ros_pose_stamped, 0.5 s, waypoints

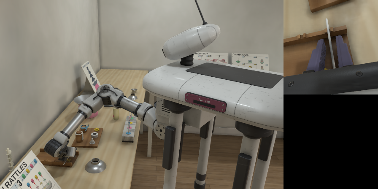R 695 222 27, 42 -64 -64, -84 -55 0, 20. Base. Camera -300 865 793, 59 -73 -35, -77 -63 2
pose: {position: {x: 0.6948, y: 0.2218, z: 0.0272}, orientation: {x: 0.798, y: -0.429, z: 0.371, w: 0.202}}
gripper: {position: 0.0204}
base: {forward: 0.0000, left: 0.0000, turn_left: 0.000}

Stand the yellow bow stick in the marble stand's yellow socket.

pose: {position: {x: 0.6951, y: 0.2207, z: 0.0270}, orientation: {x: 0.799, y: -0.429, z: 0.371, w: 0.201}}
gripper: {position: 0.0004}
base: {forward: -0.0007, left: 0.0000, turn_left: 0.000}
